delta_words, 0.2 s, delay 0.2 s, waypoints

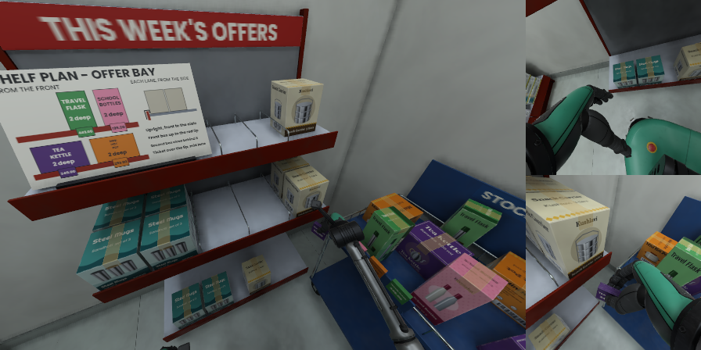R 220 562 399, -29 91 29, 71 0 71, 9, tips 15 35 124, 23 59 125, 6 58 126, -10 41 57, -21 40 52. L -257 803 64, 31 95 -4, 71 -26 -66, 96, tips 15 12 123, 21 -106 124, 4 -106 125, -12 -107 122, -28 -104 102. Base. Head 0 36. Camera 1428, 0 61 79, 100 0 0

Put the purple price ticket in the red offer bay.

R left 99 down 1 near 37 ccw 18 close 9t502522492i499490496m500489494r499503498l500502499 L away 1 B500500500 E501501
